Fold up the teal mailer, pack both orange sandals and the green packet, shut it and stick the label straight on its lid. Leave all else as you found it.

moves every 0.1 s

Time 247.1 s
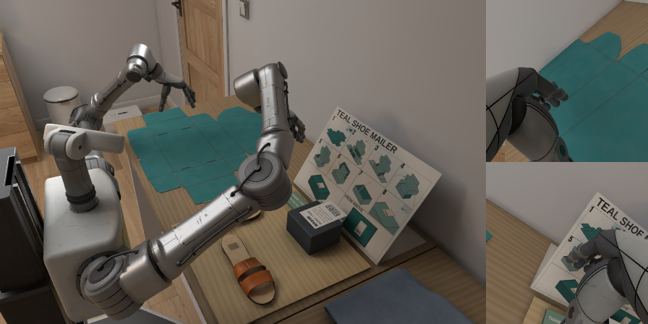C535 R529659515500600500593500538104t509490633i525612635m507613635r489613631e512628420 L437669591500600500407500462104t509510633i525388635m507387635r489387631e349679579

R499499499 L499499499
R499498499 L499498499
R500494498e500496502 L499494499e500495500
R500489498e500491501 L500489498e500490500
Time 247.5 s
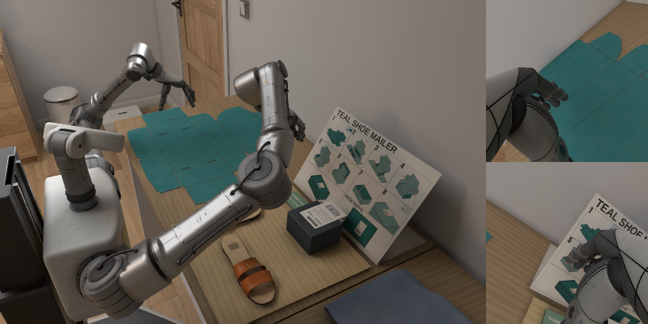C535 R529658515500600500593500538104t509490633i525612635m507613635r489613631e512627420 L437667591500600500407500462104t509510633i525388635m507387635r489387631e349678579

R499485498e500487502 L500484498e500485500
R499482499e500483502 L499481498e500482500
R499477499e499479502 L499477499e500478500
R499473498e498478503 L499473499e501475500
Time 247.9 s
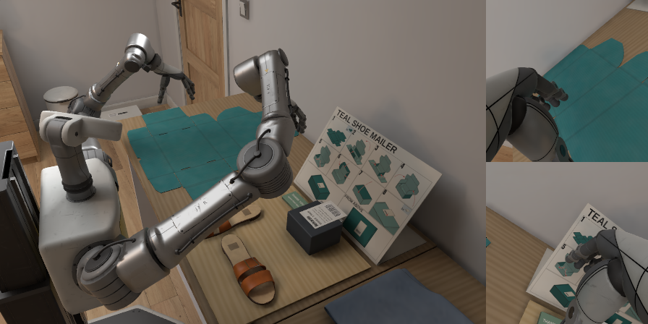C535 R529649515500600500593500538104t509490633i525612635m507613635r489613631e512619420 L437659591500600500407500462104t509510633i525388635m507387635r489387631e349670579

R499474498e498479503 L499474498e501476501
R500476499e499480503 L500475498e501477500
R500478499e500480502 L500477499e500478500
R499478498e500479502 L499478499e500479500
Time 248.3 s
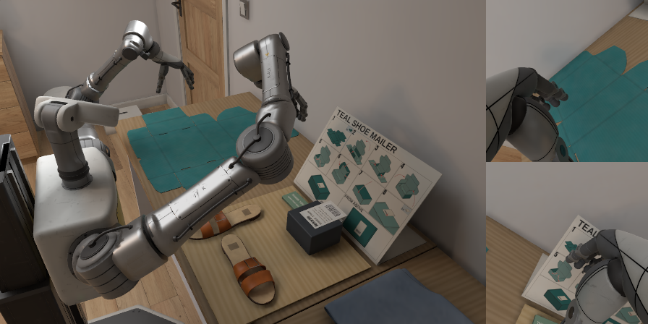C535 R529640515500600500593500538104t509490633i525612635m507613635r489613631e512609420 L437650591500600500407500462104t509510633i525388635m507387635r489387631e350660579

R499478498e500479502 L499478498e500479500
R499476498e499478502 L499476498e500477500
R499477499e499479502 L500477499e500478500
R500477499e499480502 L499477499e500478500
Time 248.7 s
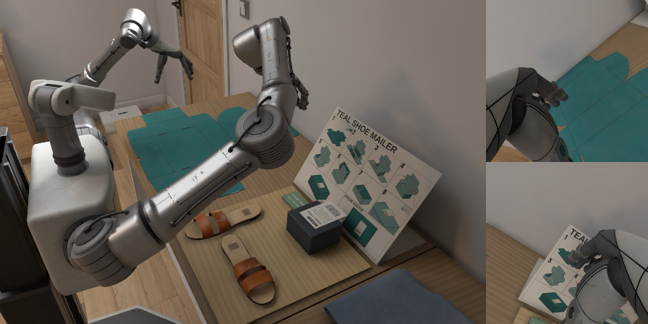C535 R529630515500600500593500538104t509490633i525612635m507613635r489613631e511600420 L437639591500600500407500462104t509510633i525388635m507387635r489387631e350650579

R500479499e500481502 L499479499e500480500
R499478498e500480502 L499478498e500479500
R499477498e500479502 L500477498e500478500
R499477498e499479502 L499476498e500477500
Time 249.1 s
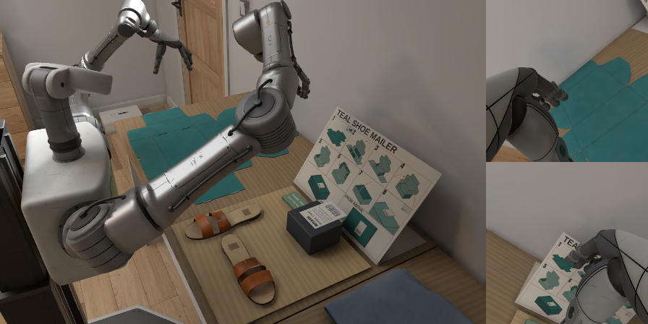C535 R529621515500600500593500538104t509490633i525612635m507613635r489613631e512590420 L437631591500600500407500462104t509510633i525388635m507387635r489387631e350641579

R499477498e499480502 L499477499e500478500
R499479498e500481502 L499479499e500480500
R500479499e500480503 L500478498e500479500
R500478499e500479503 L500477498e500478500
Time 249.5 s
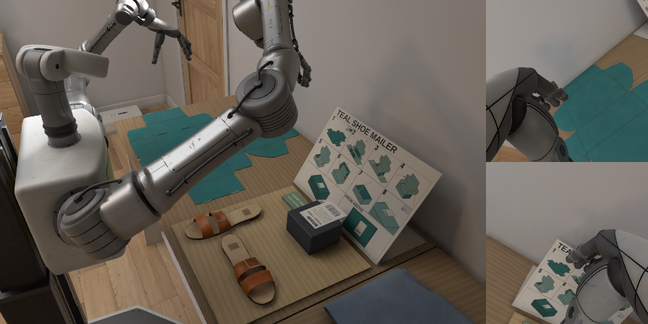C535 R529612515500600500593500538104t509490633i525612635m507613635r489613631e512581420 L437622591500600500407500462104t509510633i525388635m507387635r489387631e350632579

R499476498e499479502 L499476498e500477500
R499477498e499480502 L499478498e500479500
R499478498e499480502 L499478498e500479500
R499479498e499480503 L499478499e500479500
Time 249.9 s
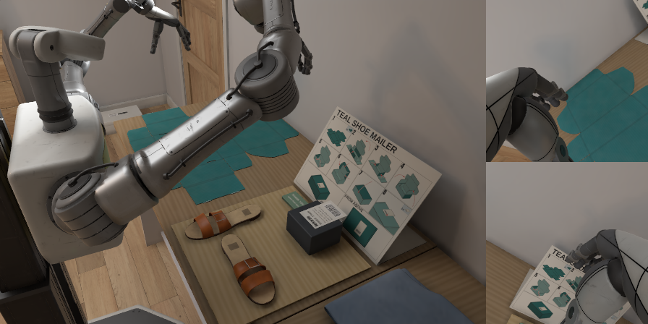C535 R529602515500600500593500538104t509490633i525612635m507613635r489613631e511572420 L437611591500600500407500462104t509510633i525388635m507387635r489387631e350622579

R499480498e500482502 L499480499e500480500
R499484499e501484502 L499484498e499484500
R499489499e501488502 L500489498e499488500
R499494498 L500494499
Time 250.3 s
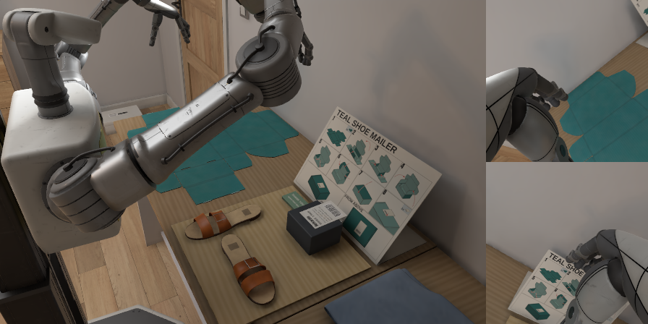C535 R529596515500600500593500538104t509490633i525612635m507613635r489613631e512564420 L437606591500600500407500462104t509510633i525388635m507387635r489387631e349615579

R500498498
L499498498
hold
hold
hold
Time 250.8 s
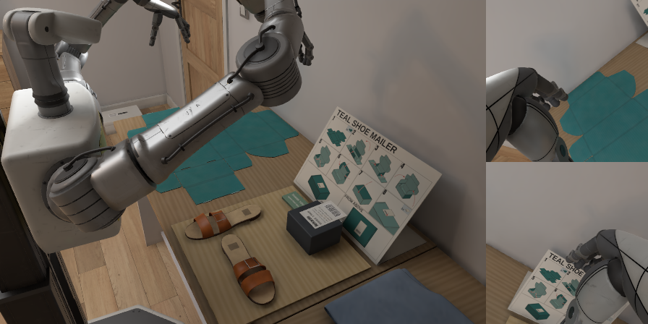C535 R529596515500600500593500538104t509490633i525612635m507613635r489613631e512564420 L437605591500600500407500462104t509510633i525388635m507387635r489387631e349615579

B500502500
B498507501
B497514501
B495521502
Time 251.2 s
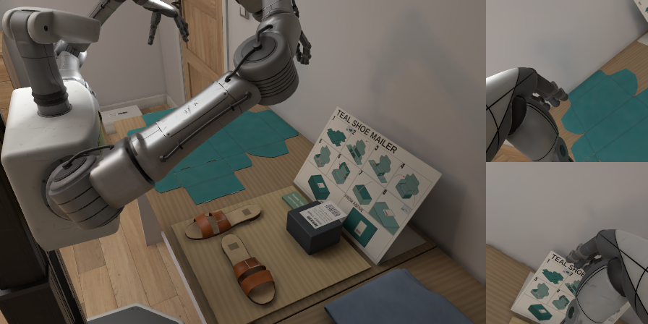C535 R528596517500600500593500538104t509490633i525612635m507613635r489613631e510564422 L435605593500600500407500462104t509510633i525388635m507387635r489387631e347615581

B494527503
B492533504
B491539504
B489545504
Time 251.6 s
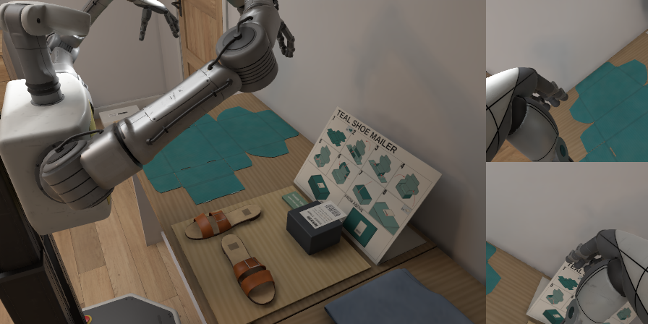C535 R516596533500600500592500539104t509490633i525612635m507613635r489613631e502564436 L423605607500600500408500461104t509510633i525388635m507387635r489387631e337615593

B488549505
B488553505
B487556506
B486559506
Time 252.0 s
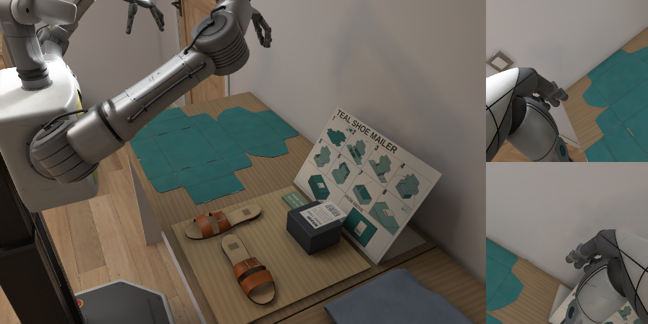C535 R501596555500600500591500540104t509490633i525612635m507613635r489613631e488564456 L406606628500600500409500459104t509510633i525388635m507387635r489387631e321615611

B486560506
B486561506
B486561506
B486561506
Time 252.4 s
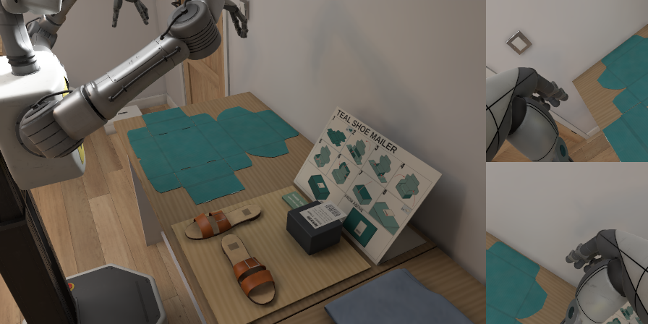C535 R483596579500600500591500542104t509490633i525612635m507613635r489613631e472564479 L387605650500600500409500458104t509510633i525388635m507387635r489387631e302615631

B486559506
B486556506
B487553506
B489550505
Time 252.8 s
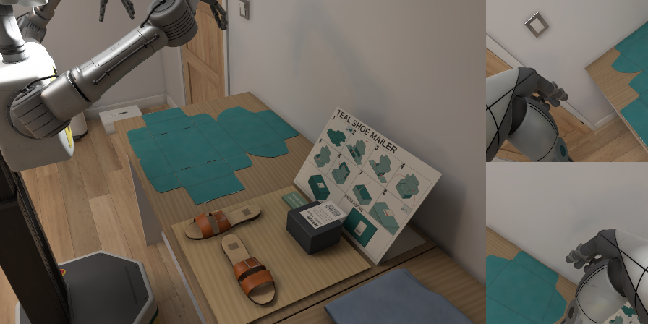C535 R467596598500600500590500543104t509490633i525612635m507613635r489613631e457564501 L370606668500600500410500456104t509510633i525388635m507387635r489387631e284615650

B490546504
B490540504
B492534504
B494528503
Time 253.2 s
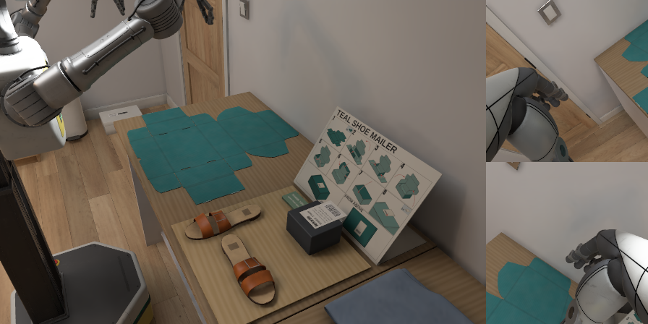C535 R453596615500600500589500545104t509490633i525612635m507613635r489613631e445564517 L355605684500600500411500455104t509510633i525388635m507387635r489387631e271615664

B495521502
B496515501
B498508501
hold
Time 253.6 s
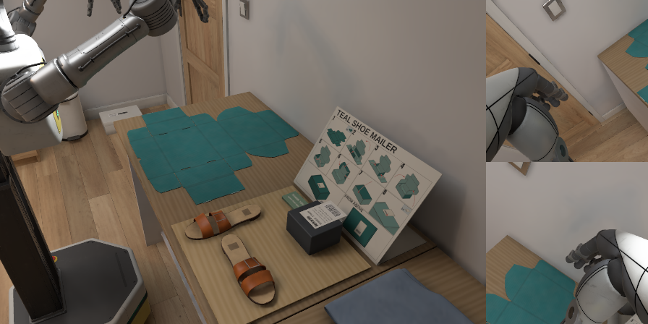C535 R450596620500600500589500545104t509490633i525612635m507613635r489613631e441564523 L351605688500600500411500455104t509510633i525388635m507387635r489387631e266615669

hold
hold
hold
hold
